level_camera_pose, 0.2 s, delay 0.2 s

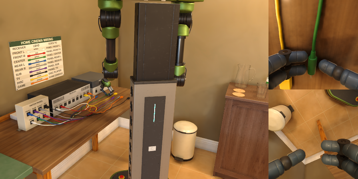R 342 485 1798, -11 99 10, -77 -3 -63, 23, tips 0 -20 129, 12 20 131, -12 19 130. L -218 725 1892, 12 99 8, -88 7 47, 17, tips 0 17 128, 12 -17 130, -12 -17 131. Base. Camera 726, 1 33 94, 100 -3 0
R585621700489599510423497437023t500500500i500500500m500500500 L446681723512599508412507547017t500500500i500500500m500500500 B500500500

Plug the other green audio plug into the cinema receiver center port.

R585621700489599510423497437022 L445682723512599507412507547013t500498502i500504500m500504500
